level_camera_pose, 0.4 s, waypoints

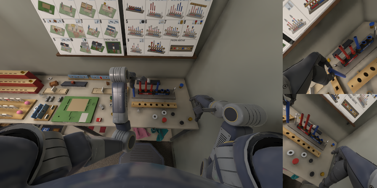R 282 469 217, 0 100 0, 3 0 100, 72, tips 15 -12 123, 15 106 124, 6 43 74, -10 40 67, -22 39 60. L -58 495 402, 0 100 1, -18 1 -98, 3, tips 15 -34 124, 17 -59 125, 7 -44 65, -10 -41 57, -22 -41 52. Base. Camera 700, 0 83 56, 100 0 0
R570617304500600500503500600072t500500500i500500500m500500500r500500500l500500500 L485624351500600501482501402003t500500500i500500500m500500500r500500500l500500500 B500500500

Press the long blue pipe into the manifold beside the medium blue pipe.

R570617304500600500503500600071 L509622348500600500467500405000t502485494i502515495m500499498r500499499l500500499
